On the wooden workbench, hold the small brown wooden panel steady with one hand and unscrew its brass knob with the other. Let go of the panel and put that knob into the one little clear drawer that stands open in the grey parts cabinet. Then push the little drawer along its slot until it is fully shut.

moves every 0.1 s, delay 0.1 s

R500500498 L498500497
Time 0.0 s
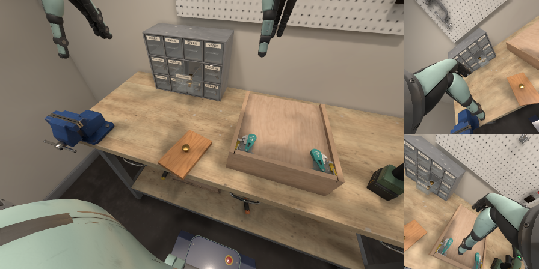C548 R535528344500600500533500594096t515488623i521606624m504606625r487607622e595496275 L440530346500600501467501406096t515512623i521394624m504394625r487393622e369515276

Rt507504501i500503499m500501500 L498499497
R499499498t537527501i501509496m500509499r500504499
Rt558557487i503525486m500522495r499513495
Rt552583467i505531479m500539482r496528485
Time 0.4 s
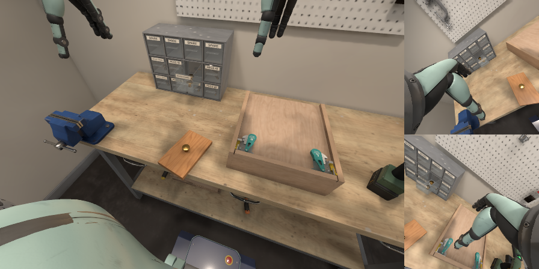C548 R535528344500600500533500594096t537500625i522610622m504611625r487609621e595496274 L440530346500600500467500406096t515512623i521394624m504394625r487393622e369515276

Rt513589453i505531475m500536479r495531480
Rt487564462
Ri501506493m501510491r498511489
Rt486512493i500501498r500505494
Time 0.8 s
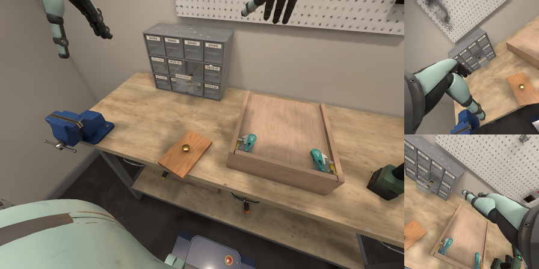C548 R535528344500600500533500594037t567595579i527644597m504651604r483641602e595496274 L440530346500600500467500406096t515512623i521394624m504394625r487393622e369515276

Rt492505498r500503497
Ri500500499
Ri500500499 Li501500500r500511501
Li502500500m501500500r500542494
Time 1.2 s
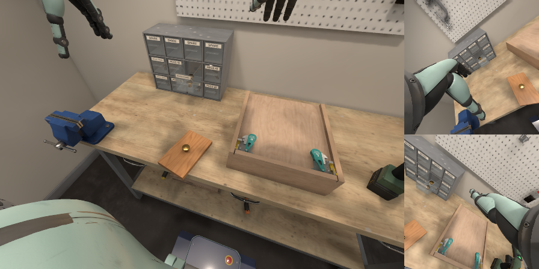C548 R535528344500600500533500594029t556603575i526640601m505653602r482645597e595496274 L440530346500600500467500406096t515512623i521394624m504394625r487393622e369515276

Rt500501499i500501499 Lm502500500r502564467
Ri501505494 Li502500500r503553448
Lr503526454
Lr501504475
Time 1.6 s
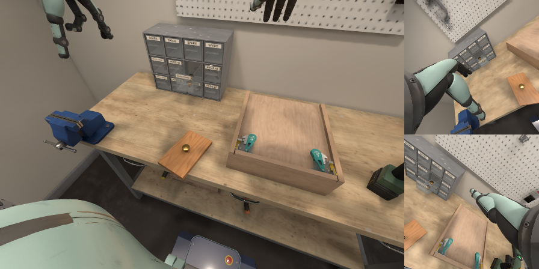C548 R535528344500600500533500594028t556604574i526640601m505653602r482645598e595496274 L440530346500600500467500406096t515512623i523395624m506394625r490460582e369515276

Lr500500492
Li500502501r500499496
R497503496 L498508497500503500500t500496501i500507501m500504500
R493510493501499500500i500500499 L497520497500507500500t500493501i500510501m500507500
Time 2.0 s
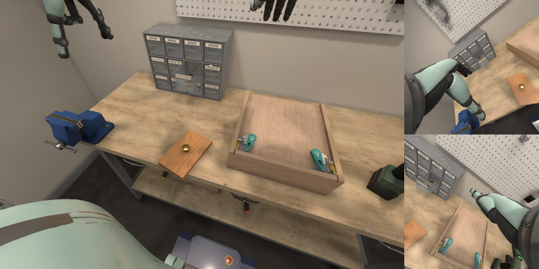C548 R535528344500600500533500594028t556604574i527641600m505653602r482645598e595496274 L440530346500600501467500406096t515512623i524395625m506394625r490460567e369515276

R487518490 L495535496500512500500t500490501i500511500m500510500
R483525488502498499500 L495548496499516500500t500490501i500510500m500511500
R480530486502498499500i500504495 L497555497499518500500t500489500i500510500m500511500e506571517
R479532485502498500500 L498556497500519500500t500489500i500511500m500511500e510564507
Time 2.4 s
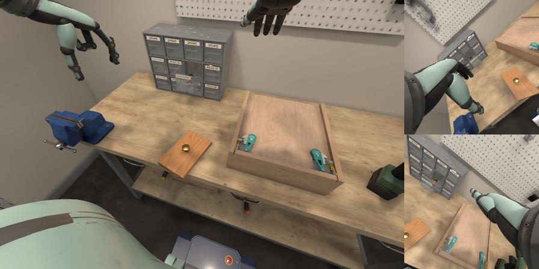C548 R530537341501600503531497595027t556604574i526639603m505653602r482645598e595498276 L439546346500600500450500413078t515501625i524409625m506406625r490459566e368537282

R480531484502498500500 L502555496500521500500t500489500i500511500m500511500e509548498
R480531482502497500500 L508553496500522500500t500489500i500505500m500511500e508534496
R479532482502497499500 L513547496500525500500t500490500i500504500m500505500e507520500
R479532484502498499500 L517539497500529501500t500497500i500503500m500505500e507507508
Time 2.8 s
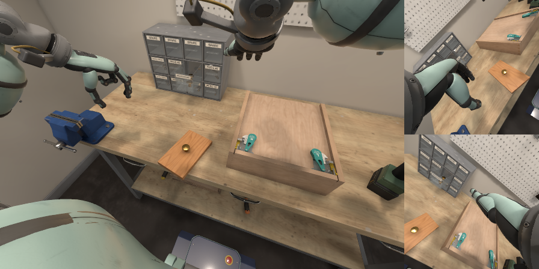C548 R521550335501600506527494596028t556604574i526641601m505653602r482645598e593503280 L441568346500600500427501432053t515488625i524420626m506419625r490459566e373565282

R479533485502498500500 L518529498500534500500t500497500m501504500e508498517
R480532485502497500500 L517521498500537500500t500498500i500502500m500503500e512496525
R480532484502497500500 L517515498500538500500t501487498i499506499m500506499r500500497
R480531484502498500500 L518511498500539500500t500499500i500501500m500501500r500501500
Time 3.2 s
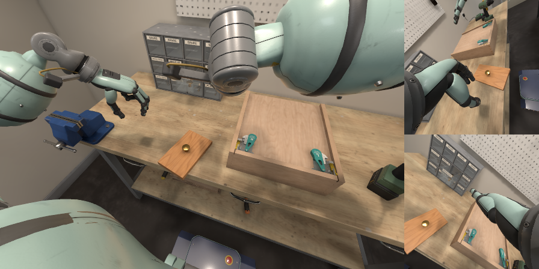C548 R513565329502600509524491597028t556604574i526641601m505653602r482645598e587508284 L449580346499600500403499475045t515483625i524423626m506423625r490459566e376568285

R479532484502498500500 L520510498500539499500
R479532484502498499500 L522510498500539499500
R479532484503498499500 L525509498501540500500m500499500e541505543
R480532484503498500500e483527511 L526507498501539500500e536490541
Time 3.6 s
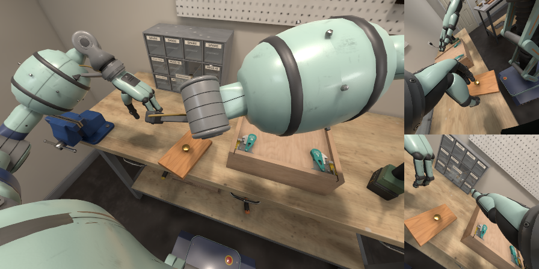C548 R505578323502599512521488597028t556604574i526641601m505653602r482645598e579514290 L458585346500600500405500532043t515482624i524424626m506424625r490460566e386571298

R480532484502497500500e487540511 L526506498500538500500e535483540
R480532483502497499500e489551510 L527506498500539500500e539482539
R479532484502498499500e488555507 L526506499500539500500e541481537
R479532485502498500500e489554503 L524506499500539499500e542478534
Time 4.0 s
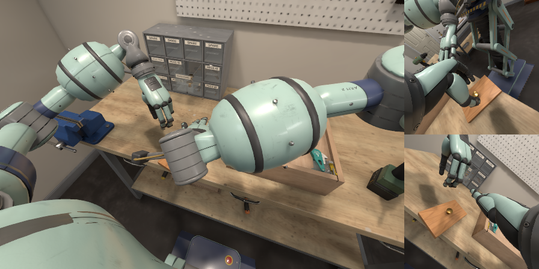C548 R496592317503599516517484597028t556604574i526641601m505653602r482645598e570528295 L469588346500600500438500578044t515483625i524424626m506424625r490460566e398565313

R479533484502498500500e490554499 L521507498500538500500e541477530
R479532483503497500500e489553496 L517507498501538500500e541474527
R480533484e491551492 L516509498501536500500e539477523
R482534486502498499500e493550489 L516512498500533500500e540479520
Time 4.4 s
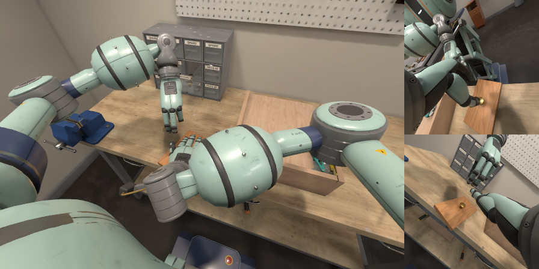C548 R487606311502598519514481597028t556604574i526641601m505653602r482645598e561551295 L477591346500600500489500599044t515483625i524424626m506424625r490460566e411554324

R486533489502498500500e498546486 L517522498500523500500e537484515
R491534492e503544484 L518536499500511500500e532493511
R495528496e507532487 L513538499e526505507
R498521497e507517492 L506531498e518512504
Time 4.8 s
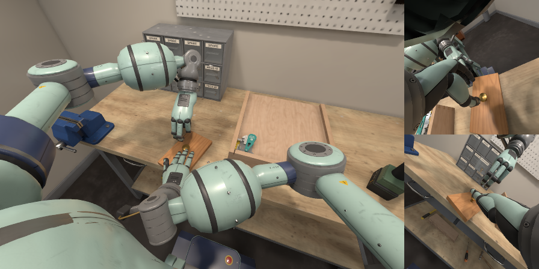C548 R482621307502598521512479597028t556604574i526641601m505653602r482645598e557571289 L485603346500600500516500599044t515483625i524424626m506424625r490460566e422547329

R499510499 L501518498
R499504498 L499508498
L499501498
hold
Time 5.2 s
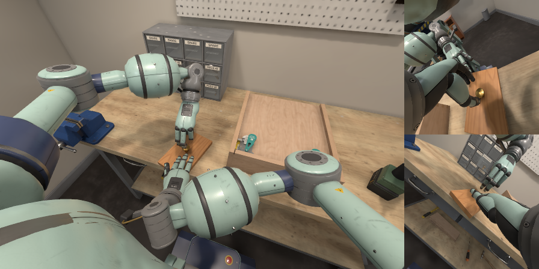C548 R482625307502598521512479597028t556604574i526641601m505653602r482645598e557576287 L486610346500600500516500599044t515483625i524424626m506424625r490460566e424550330

hold
hold
R499499499
L499498497
R499498498
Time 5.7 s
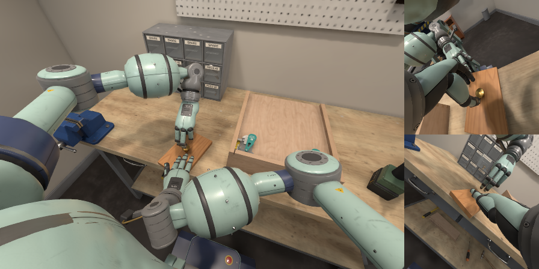C548 R482625307502598521512479597028t556604574i526641601m505653602r482645598e557576287 L486610346500600500516500599044t515483625i524424626m506424625r490460566e424550329

hold
hold
R499501499 L499501498t500499500i500501500
R500509499 L500509497t500498500r500499500
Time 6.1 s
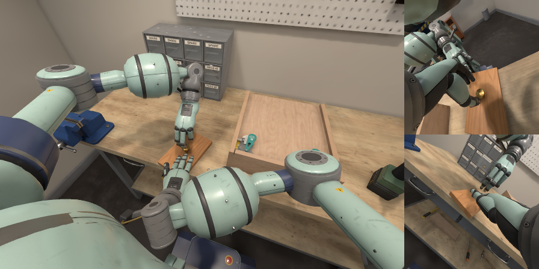C548 R482625307502598521512479597028t556604574i526641601m505653602r482645598e557576287 L486610346500600500516500599044t515483625i524424626m506424625r490460566e424550329

R501517500e506498501 L500517495t500493499i500503499m500503499r500499499
R502522500e505496502 L500520495t500498500i500501500m500501500r500499500
R502521500e504497501 L500519496t500497500i500502500m500501500
R501519499e504499500 L500516497t500502500i500500501m500501500
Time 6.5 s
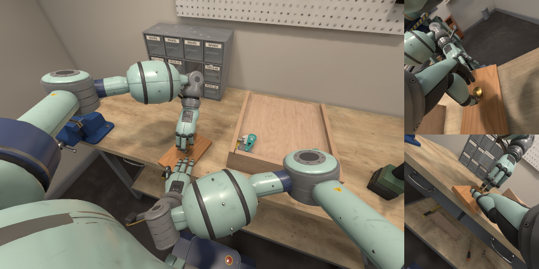C548 R483632307502598521512479597028t556604574i526641601m505653602r482645598e556575287 L486616344500600500516500599038t515479624i524426625m506425625r490459566e424552329

R500515499e503498501 L500513498t500501500m500501500
R500513499e503498501
R500511498e503499500 L499501498
R500509499i501501498 Li500500499
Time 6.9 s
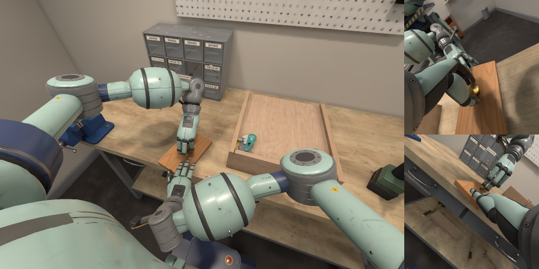C548 R483638308502597523512477597031t556604574i526643597m505656599r482645597e555575288 L486621344500600500516500599039t515480624i524426626m506426625r490459566e425555329

Ri501500499m499497504
Ri501496503m499496505
Ri501499500m499495506
Ri501496503
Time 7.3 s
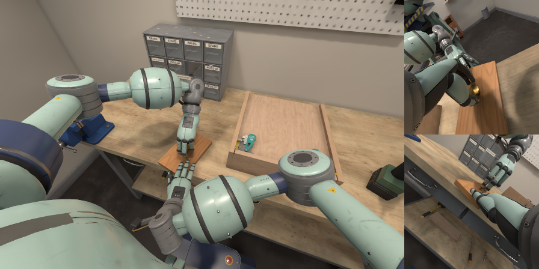C548 R483639308502597524512476596032t556604574i526644596m504656598r482646597e554576288 L486621344500600500516500599039t515480624i524426625m506426625r490459566e425555329

Ri501499499m500494506
Ri501496503m500494507r501498502 L499500500t500497500i500502500m500503500
Ri501499498m499493508 L499500501500499500500t500493500i500506500m500506500
Ri501497501m499494507 L500500501500498500500t500490500i500509500m500509500
Ri502500496m499493508 L500500500500498500500t500493500
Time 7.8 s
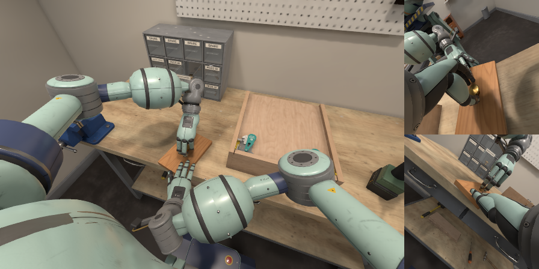C548 R483638308502597525512475596031t556604574i527644596m505656599r482645597e554576288 L486621345500600500515500599034t515477624i524428625m506429625r490459566e425555329

Ri502502495m499492509 L499500498500497500500t500495499i499500500m500500499r500500499
Ri501501499 L499499498500494500500t501487496i499503499m500502498r500500497
Ri500503498m499491510r502499502 L499499499500488500500t502477492i499507497m500506496
Ri498498505 L499500499500479500500t503475491i499509497m500509497r500500497
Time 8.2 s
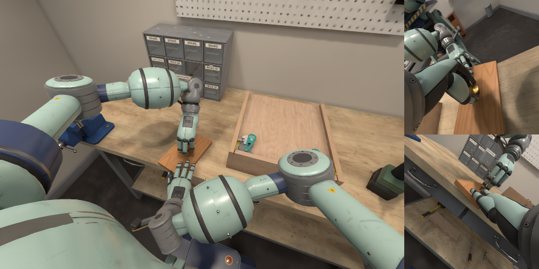C548 R483639308502597524512475596032t556604574i528645591m504656598r482645597e554576288 L486621345500600500510500600026t515474624i523433625m506433624r490459565e424555329

Rm499490511r502498502 L500499498501469500500i499509497r500500497
Ri499498504r502499500 L500499497501458499500t506474491i498512497m499512497e478503492
Ri500500501m499489512 L500499497501451499500r500500497
Ri500499502m499489512r503499502 L500499498500448499500t509474491m499510497r500500497
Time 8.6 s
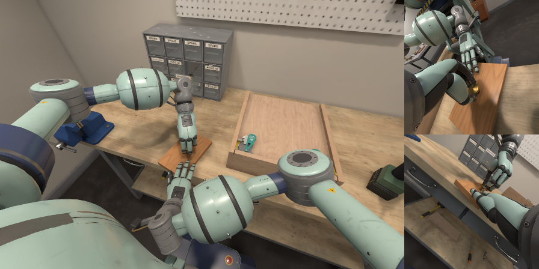C548 R483638308503597525512475596032t556604574i527645595m504656599r482645597e554576287 L486621345499600501468499595022t510472623i524434624m506435624r490459561e415556325

Ri500498503m499488513r503498503 L501499498500448499500t510473491e470499484
Ri500497503m500487513 L501499498500448499500r500499497
Rm500487513r503499501 L501499498500452499500
Ri500497503m500487513r503499501 L501499497500457499500
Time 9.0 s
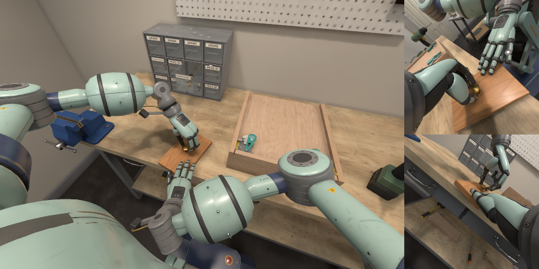C548 R483638308503597525512475596031t556604574i527644596m504655600r482645598e554576288 L486621345499600501412499548022t514473624i523434625m505438624r490459558e399554317

Ri500498502m499487513 L502499498500461499500t505472490m500506497r499499499
Rm499487514 L502499498500464499500
Ri499498502m499486514 L502499498500466499500
L502499499501467499500e500511497
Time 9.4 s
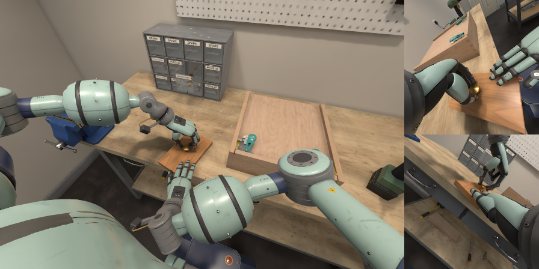C548 R483638308503597525513475596031t556604574i527644596m504655600r482644598e554575288 L486621346500600500400500493022t515473624i523434625m505438624r490458556e390552311

Rm499487513 L502499499501466500500e501524495
Rm500486514 L501499500500464500500e505532495
Ri500498502 L501499500500463499500e510537496
L501500499501459499500e517543497
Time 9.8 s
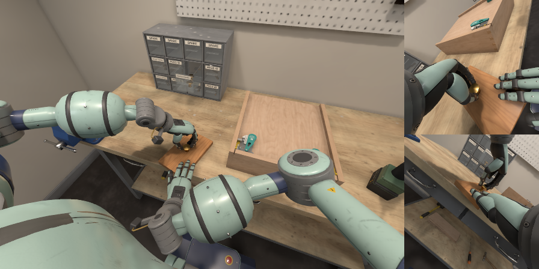C548 R483638308503597525513475596030t556604574i526643597m504655601r483645598e554575288 L486621346499600499416499446022t515472624i523434625m505437624r489457556e388558307

Ri500498503 L500500499501453500500
L500500499501456500500
Rm500486514 L501501499502465500500
Ri500498502r501499501 L501501499501479500500
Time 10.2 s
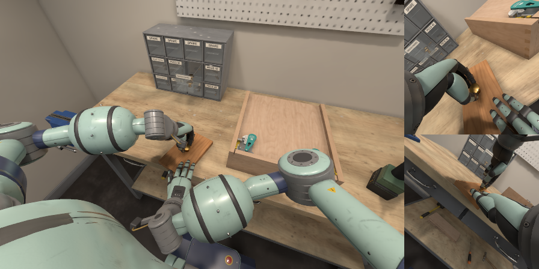C548 R483638309503597525513475596030t556604574i526643597m504655601r483645598e554575288 L486621346500600499462499408022t515472624i523434625m505437624r489457556e393572306

Ri500499501
R500506498 L501501500500498500500
hold
Ri500498502 Lt504477492i499511496
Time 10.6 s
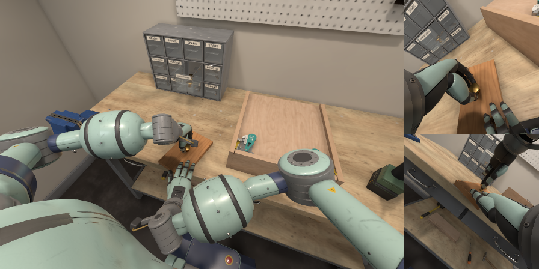C548 R483638309503597525512475596030t556604574i527644597m504655601r483645597e554575288 L486621345500600500479500402022t514472624i523433625m505437624r489457556e397576307

Rm501485514r500499501 L500500500t502490498i499505499m500503499
L500499500500501500500t500501500i500499500m500499500
L500499500500503500500
Rm501483515 L500499500500505500500i500499500m500499500
L500499500500513500500t500500499i500499500m500499500
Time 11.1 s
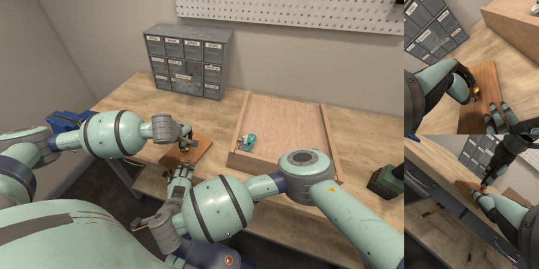C548 R483638308503597525512475596030t556604574i527643597m504654601r483645597e554575288 L485621345500600500478500403025t514474624i523432625m505436624r489457556e397576307

L500499501500524500500t500501500i500498500m500498500
L500499501500536500500t500503500i500497500m500496500
Rm500483515 L500499501500544500500t500503500i500498500e485473501
Rm500483516 L500499500500544499500t500503500i499500500m500498500e492467508
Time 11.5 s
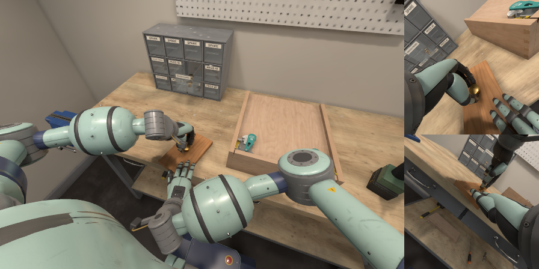C548 R483638309503597525512475596030t556604574i527643597m504654601r483645597e554575288 L486620346499600500448500415029t514476624i523430625m505433624r489457556e391570305

Rm500482516r500499501 L500498500500539499500i500501500r500501502e499470512
L500499499500535500500t501501500m501499501r500501505
Ri500499501m501482516r500499502 L500500499499534500500t501500500i501499500m501498501e512486516
L500500498499534500500r501501506
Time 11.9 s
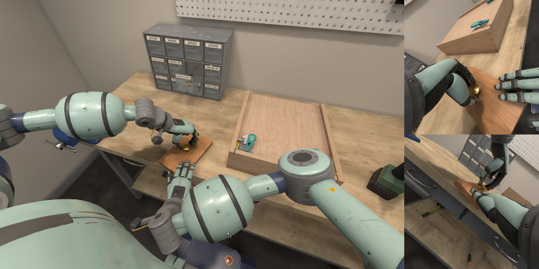C548 R483638308503597525512475596030t556604574i527643597m504654601r483644598e554575288 L486620346500600501409500458033t514478624i523430625m505431624r489458558e387558306

Rm501482517r500500501 L500499498500534500500r501501505
L500500496499536500500m500499500
Rr500498502 L500500497499538500500r500501503e527505521
Ri500499502r501497504 L500500498500541500500
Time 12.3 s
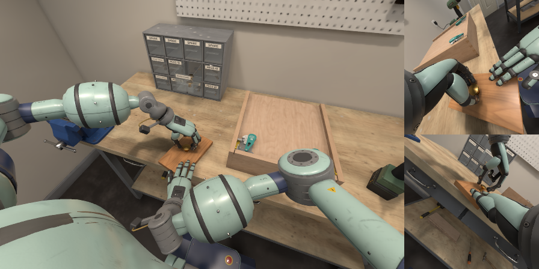C548 R483638309503597525512475596030t556604574i527643597m504654601r482645598e554575288 L486620345499600500400499506034t515478624i524429625m506429625r490459565e391556311

L500500499500546500500r500500501
Rm500481517r501499501 L499500499499550500500
Rr501498502 L499499499499551500500e549506527
Ri500498502m500481517 L499500499500551500500
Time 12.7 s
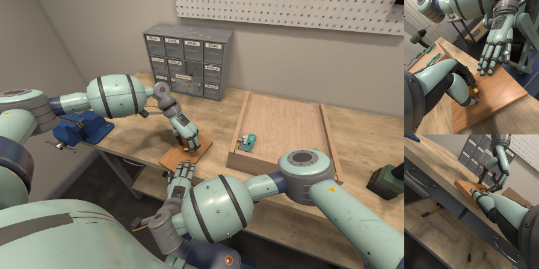C548 R483638308503597525512475596030t556604574i527643597m505654601r482644599e554575288 L486621345500600500424500565034t515478624i524429625m506429625r490460566e403558319

Rr501500500 L499500499500551501500
Rr501501498 L499500498500550501500
Ri500500499 L499500499500542501500e542498514
Ri500499500m500480517r501501498 L499499499501530501500
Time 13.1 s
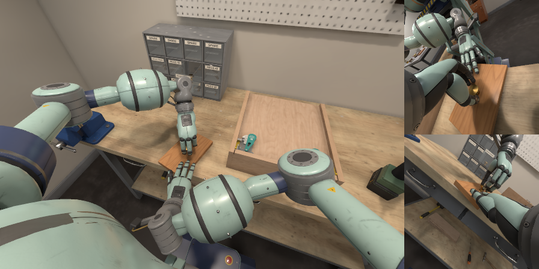C548 R483638308503597525512474596030t556604574i527643597m505654601r482644598e554575288 L486621345501600500488500599034t515478624i524429625m506429625r490460566e419559326

L498499499501516501500
Ri500499502r500500501 L499500499
Ri500498502r500500501
Ri500499502 L499500499500500500500
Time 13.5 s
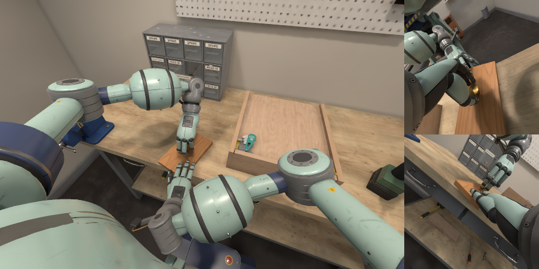C548 R483638308503597525512475596030t556604574i527643597m504654601r483645597e554575288 L486621345500600500516500599034t515478624i524429625m506429625r490460566e425557329

Ri500500501
Lt500499500i500501500m500501500
Rm500480518 L500500499500499500500t500495500i500505500m500505500
L500500499500498500500t500492500i500508500
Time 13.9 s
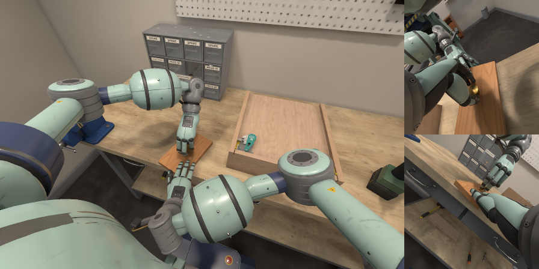C548 R483638308503597525512475596030t556604574i527644597m504654601r483645597e554575288 L486621345500600500516500599034t515478624i524429625m506429625r490460566e425557329

Ri499500500r499499500 L500500499500497500500t500491500i500504500m500504500
L500500499500496500500t500502500i500504500m500504500
Rm501479518 L500500499500493500500i500499500m500504500
L499500499500488500500t500497499i499500500m501500500
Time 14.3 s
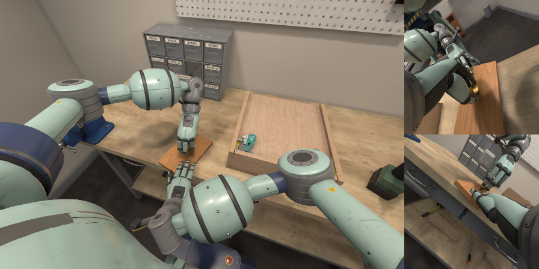C548 R483638308503597525512475596030t556604574i526644597m504654601r482645597e554575288 L486621345500600500512500599026t515475625i524434625m506434625r490460566e424558328

Ri501500500 L499499499501477500500t501485497i499505499m500504498r500500498
Ri501500499 L500499499501466500500t502477494i499509497m500507496r500500497
Ri501501498 L499500499500455499500t502482496i499508498m499507497e475502490
Ri500500499 L500499499500447499500t502480494i499509497m499507497r500500497
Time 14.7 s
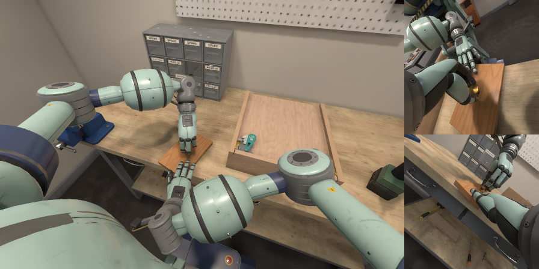C548 R483638308503597525512475596030t556604574i527644597m505654601r482644597e554575288 L486621345499600501480499598024t515474624i524435625m506435625r490460565e418559326

Ri500499501 L500499498500444499500t503478493i498510497m499508497r500500497
L500499498501445499500t503476492i498511496m500510496
L501499499501449499500t504473491i498512496m500511496r500500497e472495483
Rm501478518r501500500 L501499499500453499500
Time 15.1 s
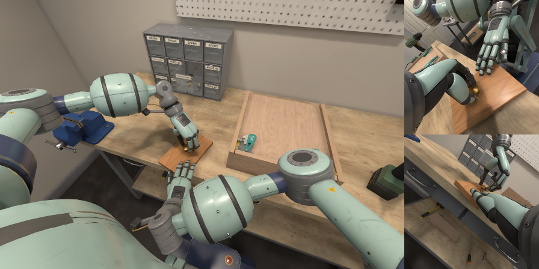C548 R483638308503597525512474596030t556604574i527644596m504654601r482644597e554575288 L486621345499600501417499556022t514473624i524435625m506436624r490460561e400558317

L501498499500458499500m500510496r500499497
L501499500500462500500r500499497
L501499501501465500500
Rm501478519 L500499501501466500500e498509496
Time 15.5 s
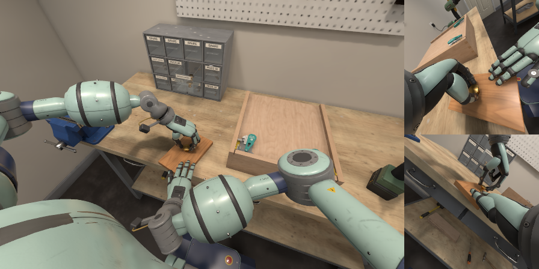C548 R483638309503597525512474596030t556604574i527643597m504653601r482645597e554575288 L487621345499600500400499497022t515473624i524436625m506436624r490459558e390554310

L500499501501466499500r499499499e500521494
L500499501501465499500e504529494
L500499501501463500500e509533496
L499499501501458500500e517543496
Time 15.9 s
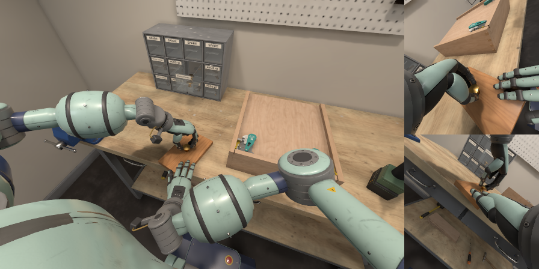C548 R483638309503597525512474596030t556604574i527643597m504654601r483645597e554575288 L486620345500600500413500450022t515473624i524435625m506436624r490458556e387560306

L499500500501452500500e525549498
L498500500501454500500
L498500499501462500500
L498500499501477501500
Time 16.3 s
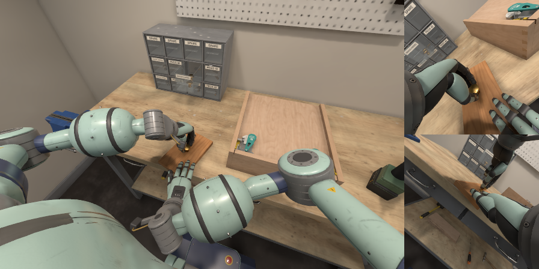C548 R483638309503597525512475596030t556604574i527643597m504654602r483645597e554575288 L486620345500600499460500409022t515473624i524435625m506436624r489458556e394576304

L499500500501490501500
L499500500
hold
Lt502477493i498511497m499509497r500499500
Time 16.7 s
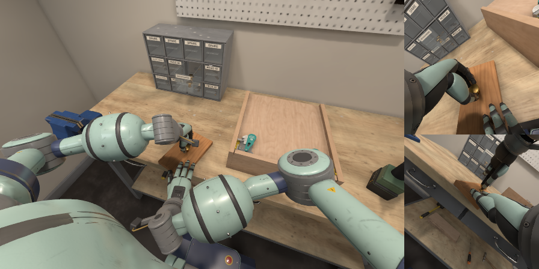C548 R483638309503597525512474596030t556604574i527643597m505654602r483645597e554575288 L486621345500600500480500402022t515472624i524435625m506436624r489458556e398580305

Ri499500500 L499501500500501500500t501490498i499505499m500504499
L499501499500502500500t500501500i500499500m501500500r500501500
L499501499500503500500m501499500r500501500
Rm500477520 L499500499500504500500i500499500
L499500500500513500500t500501500i500499500m500499500
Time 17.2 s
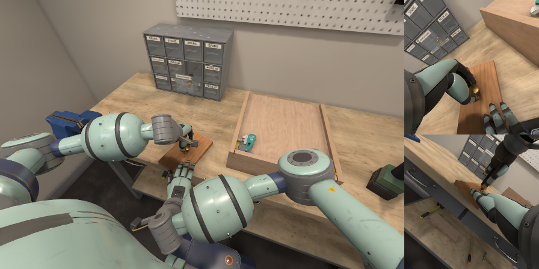C548 R483638309503597525512475596030t556604574i526644596m504654601r483645597e554575288 L486621345500600500478500403025t516474624i524433625m507434625r489458556e398580305

L500499500500525500500t500502500i500498500m500498500
L500499500499535500500t500504500i500496500m499495500
Ri501500500m500478519 L500499501499541500500t499504499m499495499e486476502
L500499501500542499500t500503500i500499500m500498500r500500502
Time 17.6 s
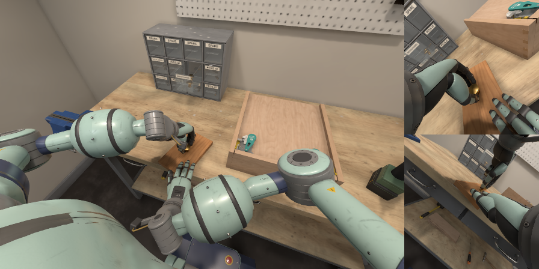C548 R483638308503597525512474596030t556604574i526644596m504654602r483645597e554575288 L486621345499600500448500415030t516477624i524431625m507432625r489458556e392574303

L501499500500541499500t500501500i499500500m500499500r500501505e498480509
L501499499499539499500t500499500r501502506e505479515
L501499499500537500500i500499500r501502506e509481518
L500499499500536500500i500499500r500501505
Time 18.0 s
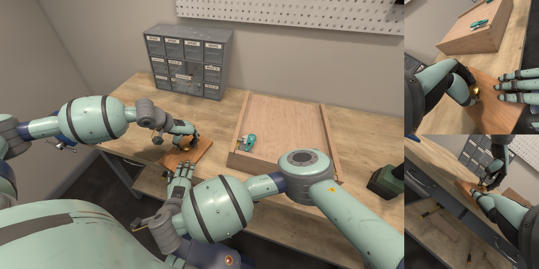C548 R483638309503597525512474596030t556604574i527644596m504654602r483645597e554575288 L486620345500600500409500458035t515479624i524430625m506429625r490459560e388563305

L500500497500536500500r500500504
L500499497499539500500
L500499498499542500500
L500500498499545500500
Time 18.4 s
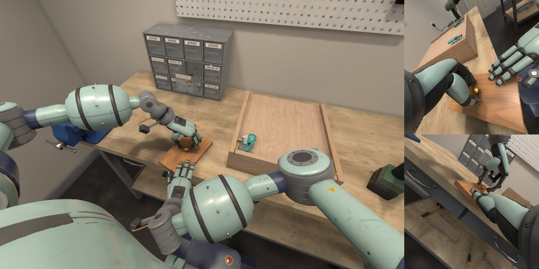C548 R483638308503597525512474596030t556604574i527644596m504654602r483645597e554575288 L486620345499600500401499510034t515478624i524429625m506429625r490460566e392561310

L500500498500548500500
Rm501478518 L500499499500550500500e548506528
L499499499500552500500
Rm501477518 L499500500500552500500e552498526
